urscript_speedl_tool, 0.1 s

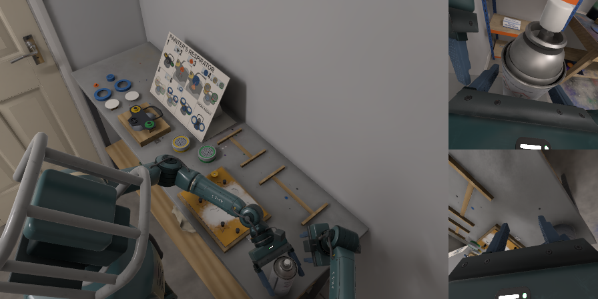R 246 969 424, -21 92 32, 10 35 -93, 60. L 173 972 324, 46 45 -76, -86 0 -52, 95. Base. Camera 1049, 0 77 64, 100 0 0

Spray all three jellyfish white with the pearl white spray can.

speedl(in_tool([0.000, 0.000, 0.000, 0.00, 0.00, 0.00]), a=5) # right
rq_move(115) # right
speedl(in_tool([0.000, 0.000, 0.000, 0.00, 0.00, 0.00]), a=5) # left
rq_move(23) # left
set_base([0.000, 0.000, 0.00])
